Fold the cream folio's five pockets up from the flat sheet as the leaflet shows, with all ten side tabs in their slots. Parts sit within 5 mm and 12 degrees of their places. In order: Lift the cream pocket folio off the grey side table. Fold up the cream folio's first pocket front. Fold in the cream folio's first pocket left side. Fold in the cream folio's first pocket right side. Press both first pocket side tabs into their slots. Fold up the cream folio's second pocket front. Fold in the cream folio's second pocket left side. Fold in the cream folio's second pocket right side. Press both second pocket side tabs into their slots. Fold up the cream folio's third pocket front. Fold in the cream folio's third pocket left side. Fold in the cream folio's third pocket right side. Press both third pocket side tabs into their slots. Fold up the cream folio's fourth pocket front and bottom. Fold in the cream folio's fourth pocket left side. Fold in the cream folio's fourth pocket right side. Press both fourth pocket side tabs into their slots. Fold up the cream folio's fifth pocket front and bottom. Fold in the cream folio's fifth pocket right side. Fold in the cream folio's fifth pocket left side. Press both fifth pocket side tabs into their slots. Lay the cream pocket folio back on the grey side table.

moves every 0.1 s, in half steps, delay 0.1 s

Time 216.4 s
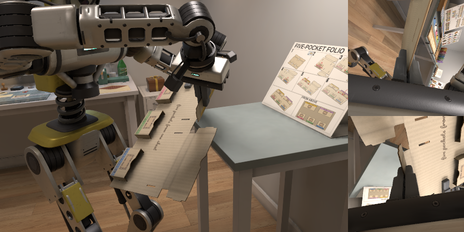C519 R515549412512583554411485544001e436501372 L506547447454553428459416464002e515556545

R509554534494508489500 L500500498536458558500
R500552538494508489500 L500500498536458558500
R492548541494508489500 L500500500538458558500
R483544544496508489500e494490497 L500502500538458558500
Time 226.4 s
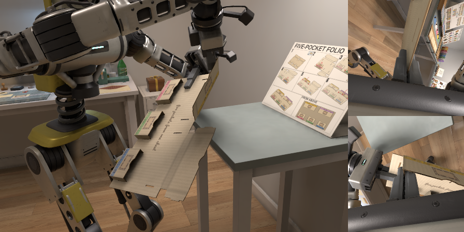C519 R521530432511583554506554416001e448504382 L506547447454553429451418470002e515557544

hold
hold
R498500500
hold
hold
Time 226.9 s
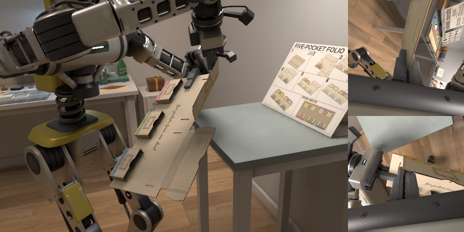C519 R521530433511583554506554416001e449504383 L506547447454553429451418470002e515557544

R498500500500500500500
hold
hold
R500502500
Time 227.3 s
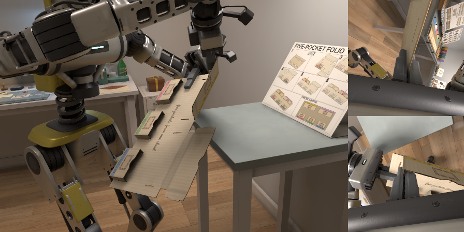C519 R521530433511583554506554416001e448504382 L506547447454553429451418470002e515557544

R500500502502516512500
R501496508506548531500
R502492512508570546500e497478506
R504492513509578550500e499474508
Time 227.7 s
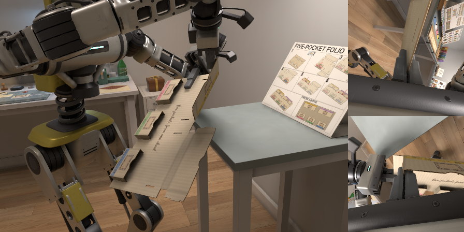C519 R521529434511583554479555419001e448503383 L506547447454553429451418470002e515557544

R505494509508562540529e503482508
R503498505505530521500
hold
hold
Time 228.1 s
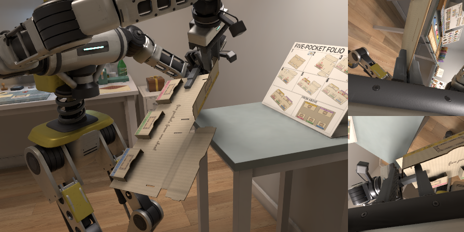C519 R522529435511583554441549436030e449499384 L506547447454553428451418470002e515557544

R497482490500500500500
R492454469
R495446465498480488500
R505466482493444463500
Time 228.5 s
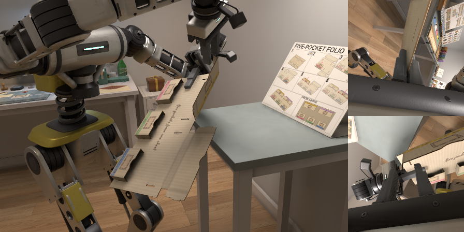C519 R521522431511583554442550435030e448497384 L506547447454553428451418470002e515557545

R514488500490418446500e514502516
R516496504488410442500e516504518
R514494504486408441497e515504520
R514494504487408439500e517506521
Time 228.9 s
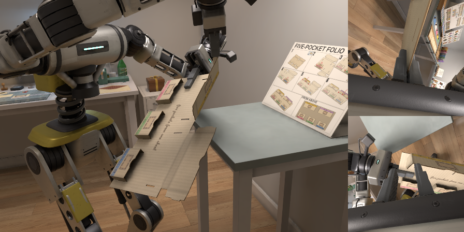C519 R523519430511583555508554416030e450497387 L506547447454553429451418470002e515557545

R516494504489408440500e513504520
R516496502489410440500
R516514514489422448497
R515550537493446465500
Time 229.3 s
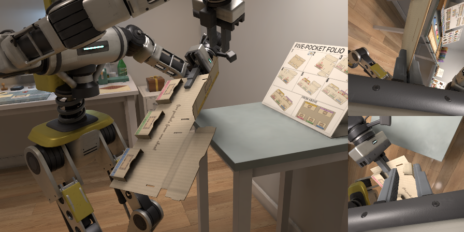C519 R527518431511583554576528441024e453498391 L506547447454553428451418470002e514557545

R509560536497470481500
R499542510497488492500
R490520486
R487514478
